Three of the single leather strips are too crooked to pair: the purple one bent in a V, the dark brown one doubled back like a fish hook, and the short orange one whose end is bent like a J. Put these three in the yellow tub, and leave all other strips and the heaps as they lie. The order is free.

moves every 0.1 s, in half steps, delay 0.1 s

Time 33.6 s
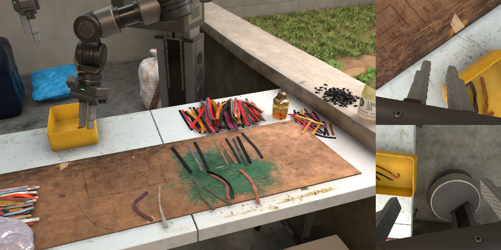C532 R361581536500600500440500580110e348487595 L420633463482594470414500551022e491547489

L569508405495500503500e564506485
L570516409496500501500e553512490
L568510407e545508490
L570510407498502502500e538508493
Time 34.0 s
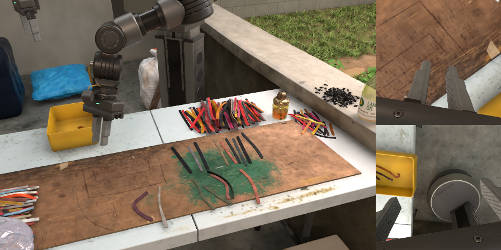C532 R361581536500600500440500580110e348487595 L436635441480593468415500552022e502549486

L568514409498502502500
L568522409496500501500
L565536414496500501500
L559546422
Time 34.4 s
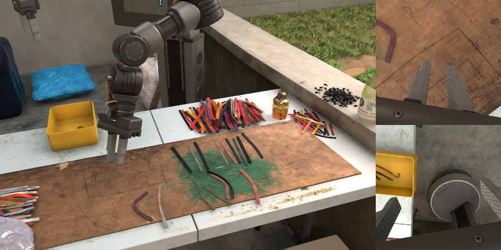C532 R361581536500600500440500580110e347487594 L448638425479592467415500553022e505553486

L549550436498500502500
L535548452
L522538468
L514526480
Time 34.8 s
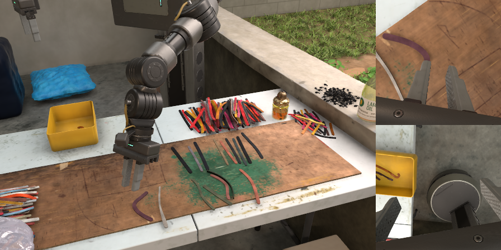C532 R361581536500600500440500580110e347487594 L458648412478592466415500553022e499563488

L506514491
L501504496
hold
hold
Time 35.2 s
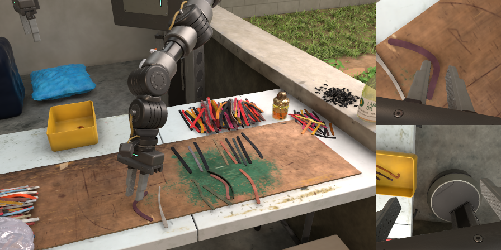C532 R361581536500600500440500580110e347487594 L459651410478591466415500553022e497566489

hold
L500510502
L499520504
L499522504
L500514500
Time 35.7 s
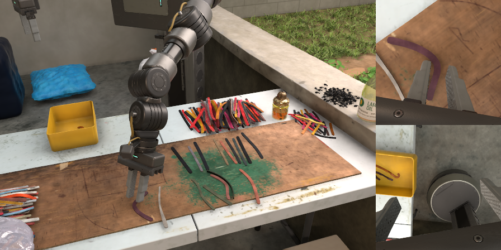C532 R361581536500600500440500580110e347487594 L459654411479591466415500553022e496568489

hold
hold
L500502500500502500478
hold
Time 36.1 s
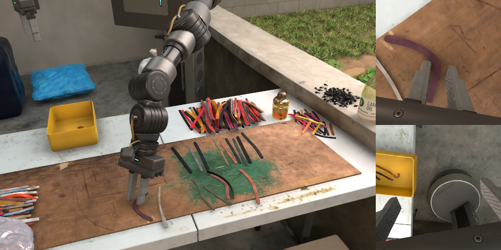C532 R361581536500600500440500580110e347487594 L459655411478591466415500553022e495569490

hold
hold
hold
hold
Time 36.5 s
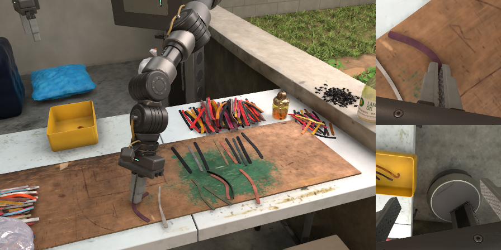C532 R361581536500600500440500580110e347487594 L459655411478591466416500554004e495569490

L500496500
L500484500
L498468500
L497454506
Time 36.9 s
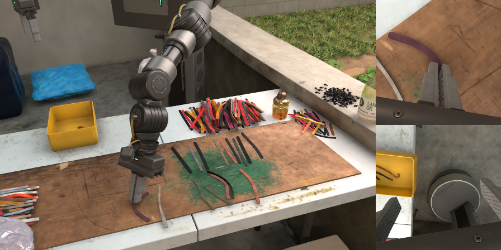C532 R361581536500600500440500580110e347487594 L459653411478591466416500554004e498566489

L494452509
L494460511
L492474509
hold
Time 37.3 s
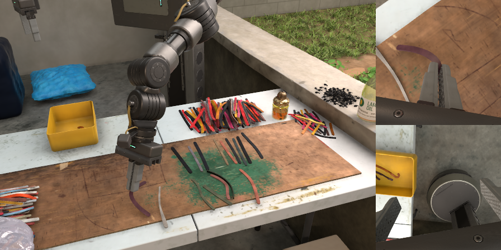C532 R361581536500600500440500580110e347487594 L457644412478591465416500554004e503559487

hold
hold
hold
hold
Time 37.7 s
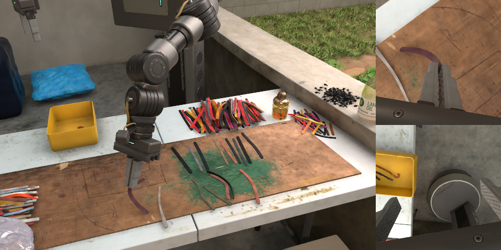C532 R361581536500600500440500580110e347487594 L457643413478591466416500554004e503559487

hold
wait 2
L494494509e509484498
L486488522
L472478540500502500500
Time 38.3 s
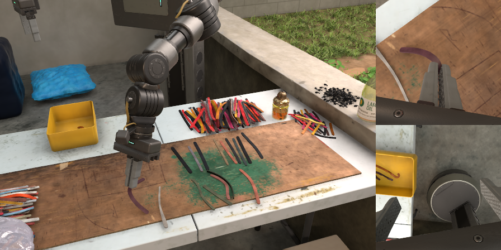C532 R361581536500600500440500580110e348487595 L456643414478591466416500554004e504557486

L459470555502506500500
L448462570502508498500
L443460579502510498500
L438462584502510498500
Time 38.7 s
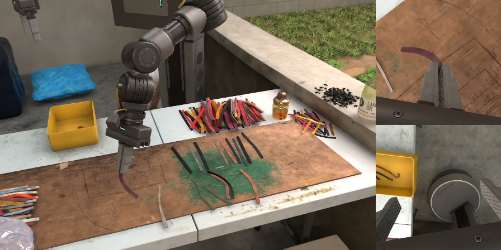C532 R361581536500600500440500580110e348487595 L447637426477592467418500557004e508550486

Re498500500 L437470586502512498500e484470501
L435478588504512499500
L434488589505512497500
L432494591505514497500
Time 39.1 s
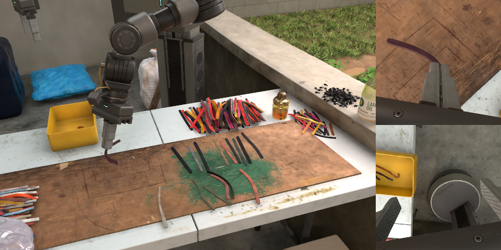C532 R361581536500600500440500580110e347487595 L434631443476592470423500563001e503546486

L432496589502514498500e454492508
L434498589502514498500e447490510
L434498589502514498500
L434498589503512496500
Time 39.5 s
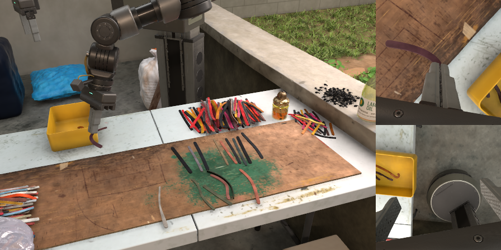C532 R361581536500600500440500580110e348487595 L420630462475593474429500571001e494544488

L432496589503512496500
L432498591503514496500
L434500589502512498500e434500524
L434500591502512498500e429498530
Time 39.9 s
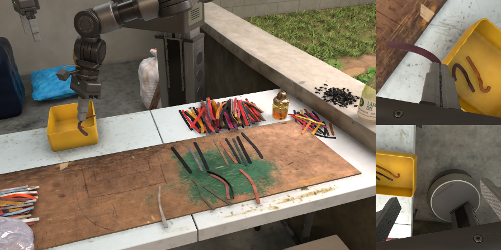C532 R361581536500600500440500580110e348487595 L405630482474594478436500577000e480544492

L434502589502512498500e429502533
L438518584502510498500e428514537
L443538575502508498500e436526537
Re498500500 L461564556502508498500e449544531
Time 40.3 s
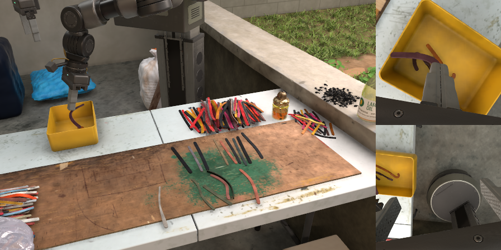C532 R361581536500600500440500580110e348487595 L392634500474595482442500582000e466547500

L478578532e467554522
L492578513500504500500
L497564504
L500542500
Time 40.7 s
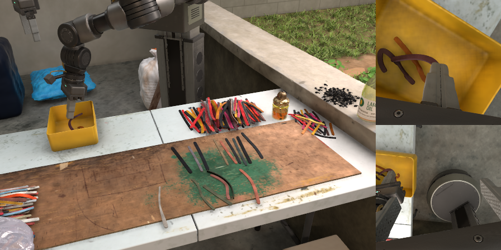C532 R361581536500600500440500580110e347487595 L389647504475595483445500583000e461557503

L502528500500500500522
L502514500
hold
L500500500
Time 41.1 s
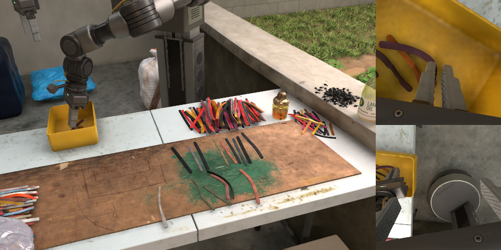C532 R361581536500600500440500580110e347487595 L389652504475595483445500583022e461560504

hold
hold
L500486500
L500472500
L500448500
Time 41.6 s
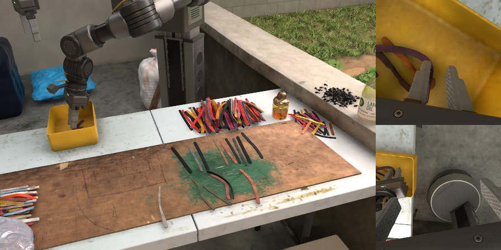C532 R361581536500600500440500580110e347487595 L389650504474595483445500583022e461559503

L502428498e510448490
L510410488e517434483
L521404477500500500540e528430481
L533408463500500500540e546434474
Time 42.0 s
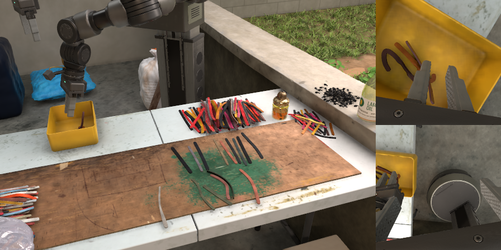C532 R361581536500600500440500580110e347487594 L390635502474595482445500583022e465547500

L541418455500500500540e550440475
L541432455500500500540
L533448463500500498540
L523464474500500498540
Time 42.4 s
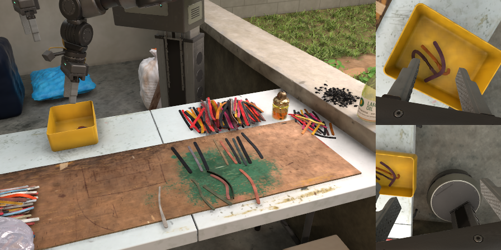C532 R361581536500600500440500580110e347487595 L398619494474595482444500583065e474536496

L513478484502500500538
L505490493
L503496496
hold
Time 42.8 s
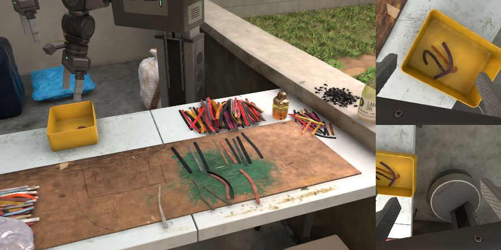C532 R361581536500600500440500580110e347487595 L401615491474595483445499583110e477535495

hold
hold
hold
hold
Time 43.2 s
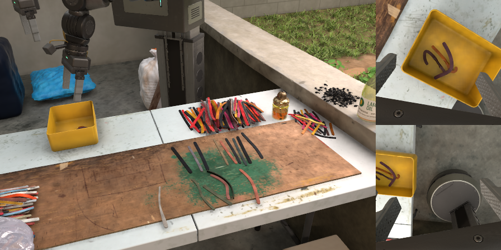C532 R361581536500600500440500580110e347487595 L401615491474595483444500583110e477535495

hold
hold
hold
hold
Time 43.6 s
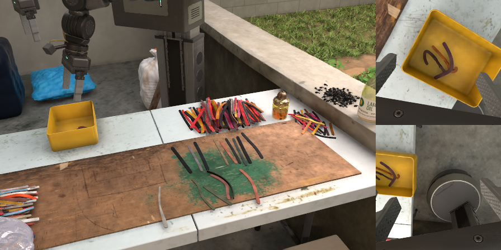C532 R361581536500600500440500580110e347487595 L401615491474595483444500583110e477535495

done
